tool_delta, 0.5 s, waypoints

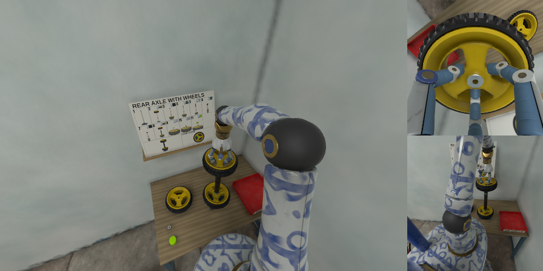R 83 542 484, 0 100 0, -78 1 62, 38, tips 0 -26 146, 24 14 146, -23 14 146. Base. Camera 1572, 0 63 78, 100 0 0

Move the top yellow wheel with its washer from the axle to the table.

R500500464500500500485t500516493i481489491m520488490 B500500500
